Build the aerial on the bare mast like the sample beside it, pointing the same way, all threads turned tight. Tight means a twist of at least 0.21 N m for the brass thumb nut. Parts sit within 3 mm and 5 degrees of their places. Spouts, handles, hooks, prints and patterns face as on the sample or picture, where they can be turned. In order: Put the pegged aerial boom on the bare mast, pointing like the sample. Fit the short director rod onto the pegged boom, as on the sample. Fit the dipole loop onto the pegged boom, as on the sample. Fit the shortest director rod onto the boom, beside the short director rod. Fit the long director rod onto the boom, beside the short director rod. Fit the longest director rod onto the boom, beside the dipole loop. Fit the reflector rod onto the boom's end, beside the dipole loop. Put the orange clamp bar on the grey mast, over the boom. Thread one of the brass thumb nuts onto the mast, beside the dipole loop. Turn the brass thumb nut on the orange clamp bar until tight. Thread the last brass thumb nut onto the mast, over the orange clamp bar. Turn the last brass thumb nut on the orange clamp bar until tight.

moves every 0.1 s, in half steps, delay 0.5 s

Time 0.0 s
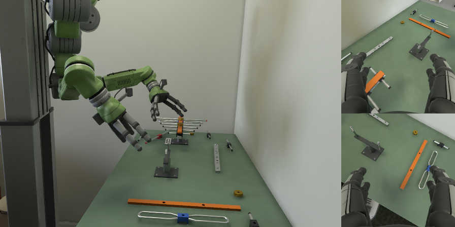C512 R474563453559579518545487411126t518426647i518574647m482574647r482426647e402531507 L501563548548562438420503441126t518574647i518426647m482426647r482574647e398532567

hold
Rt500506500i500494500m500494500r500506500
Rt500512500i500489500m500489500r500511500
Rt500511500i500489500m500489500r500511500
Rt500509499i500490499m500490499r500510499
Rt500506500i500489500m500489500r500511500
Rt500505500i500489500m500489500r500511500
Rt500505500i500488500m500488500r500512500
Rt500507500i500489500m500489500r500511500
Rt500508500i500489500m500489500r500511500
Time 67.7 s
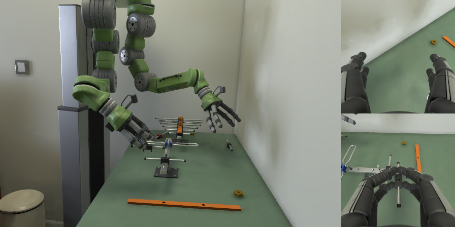C512 R482569465577564500500500400000t518493646i518506646m482516646r482485646e432529542 L560567526553571453433500425126t518574647i518426647m482426647r482574647e470534605

R498498502
hold
hold
R504498501
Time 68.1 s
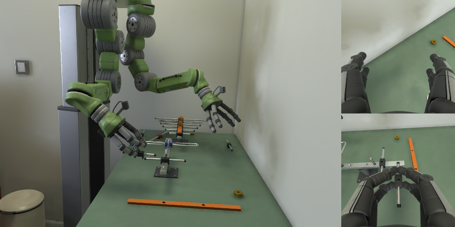C512 R477574463577564494491500400000t518493646i518506646m482516646r482485646e434529544 L560567526553571453433500425126t518574647i518426647m482426647r482574647e470534605

R510500500
R525500498
R539500496
R552500495498498498500
R558502494499498496500
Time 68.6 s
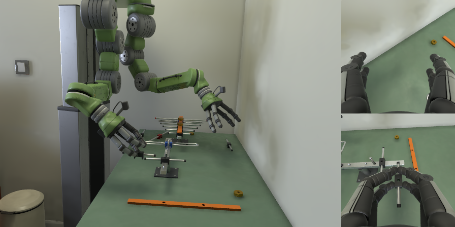C512 R477574463576564494491500400000t518493646i518506646m482516646r482485646e434529544 L560567526553571453433500425126t518574647i518426647m482426647r482574647e470534605

R556506493
R549512496498498498500
R535514498
R518516499
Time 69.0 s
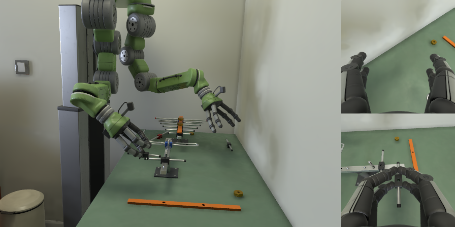C512 R482574463576564494492500400000t518493646i518506646m482516646r482485646e432530543 L560567526553571453433500425126t518574647i518426647m482426647r482574647e470534605

R506516499
R500516502
R498516502
R498514500
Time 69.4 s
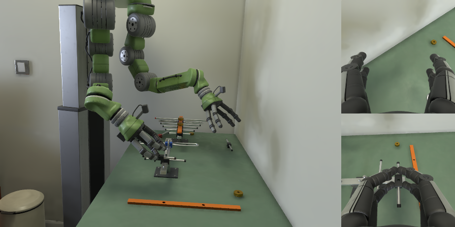C512 R494576461578563495493500400000t518493646i518506646m482516646r482485646e427532539 L560567526553571453433500425126t518574647i518426647m482426647r482574647e470534605

R498512500
R498512502
R498508502
hold
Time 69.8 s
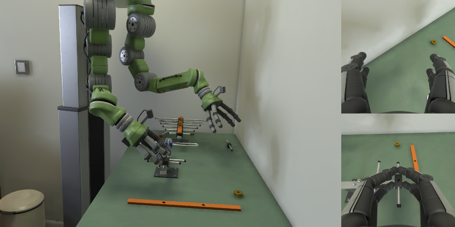C512 R497580461578563495494499400000t518493646i518506646m482516646r482485646e427533538 L560567526553571453433500425126t518574647i518426647m482426647r482574647e470534605

hold
hold
hold
hold
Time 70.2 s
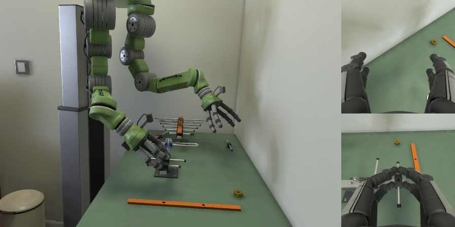C512 R497583461578563495494499400000t518493646i518506646m482516646r482485646e427534538 L560567526553571453433500425126t518574647i518426647m482426647r482574647e470534605

hold
Lt500499500i500501500m500501500r500499500
Rt500500499i500499499m500497499r500504499 L501500508t500494500i500506500m500506500r500494500
R500498502t500494501i500506500m500501500r500499500 L503502517500502500500t500489500i500512500m500512500r500488500
R498488502t500489501i500513501m500504500r500495500 L506504527500504500500t500489500i500511500m500511500r500489500
R496474501t500488501i500514501m500505500r500494500 L508506534500506500500t500491500i500511500m500511500r500489500
R499460494 L511510542500510500500t500494500i500511500m500511500r500489500
R511454486 L512514549500514500500t500495500i500511500m500511500r500489500
R540462466502496502500 L513518553500518500500t500495500i500511500m500511500r500489500
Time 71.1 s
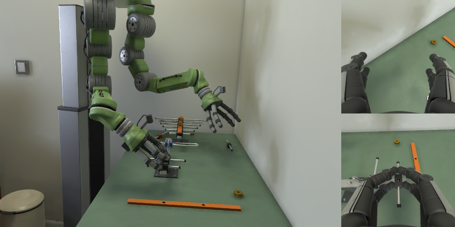C512 R497583461578563495493499400000t518492646i518506646m482516646r482485646e427534538 L560567526553571453433500425126t518572647i518428647m482428647r482572647e469534606

R569474449501492504500 L514520551500520500500t500493500i500511500m500511500r500489500
R589480440501488504500 L514520547502522500500t500492500i500511500m500511500r500489500
R595484441501488506500 L514520547502524500500t500491500i500511500m500511500r500489500
R598484450499488506500 L514520547500524500500t500491500i500512500m500512500r500488500
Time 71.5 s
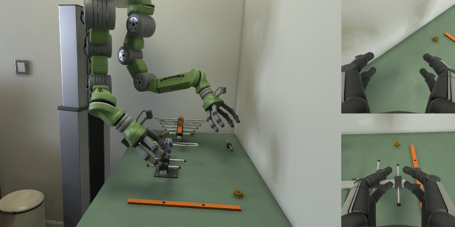C512 R497577460578562494493499400024t518479647i518520647m482521646r482479646e427533536 L563569534550571450429500430096t518558647i518446647m482446647r482554647e468534609

R600484458499488506500 L514520549500524500500t500491500i500512500m500512500r500488500
R602484471499488508500 L514522551502524500500t500491500i500512500m500512500r500488500
R602482485499488508500 L514520549502524500500t500489500i500506500m500506500r500494500
R589484511499490506500 L514520549500524500500t500488500i500506500m500506500r500494500
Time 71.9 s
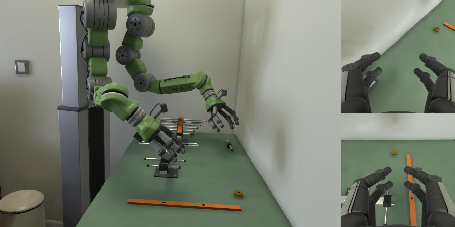C512 R513572449576565500500500400026t518479647i518521647m482521646r482479647e434534516 L565573545541571443419500442074t518549647i518459647m482459647r482541647e469535610

R572488532500494502500 L514520549500524500500t500487500
R542492540498496500500 L512522549500524500500t500492498i500514496m500514496r500486496
R515494533 L512520549502524500500t500498500i500501500m500501500r500499500
R501496518 L512520549502524500500t500499500
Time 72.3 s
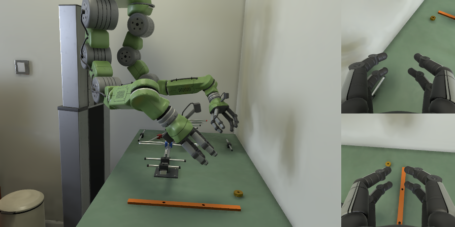C512 R532569441573568506508501400026t518479647i518521647m482521646r482479647e444532501 L568578554531571437410500456051t518539647i518471647m482471647r482529647e473535610

R497498508500500500500 L514518549502524500500
L514520547502524500500i500498500m500498500r500502500
L514518547502524500500
L514516549500520500500
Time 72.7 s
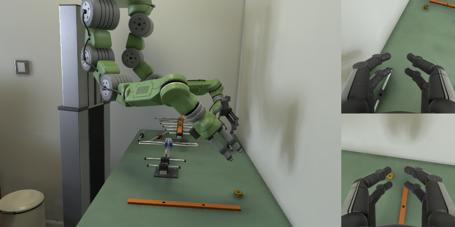C512 R548567446570570510514501401026t518479647i518521647m482521646r482479647e452529497 L571582564519571432404500473029t518524647i518479646m482479646r482521646e482534612

L514512551500514500500
L511510544502510500500
L508506536502508500500
L506504527
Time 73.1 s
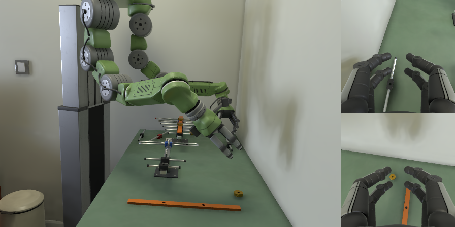C512 R548567448570571510514500401026t518479647i518521647m482521646r482479647e452529498 L574587574506572430400500491029t518523647i518478647m482478647r482522647e493532615

R498500500 L505500521
L500500510
hold
hold
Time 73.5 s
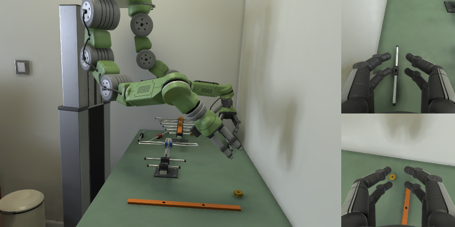C512 R548567448570571510514500401026t518479647i518521647m482521646r482479647e451529498 L577590584498571430400500503029t518523647i518478646m482478646r482522646e503528619

hold
hold
hold
L498498498
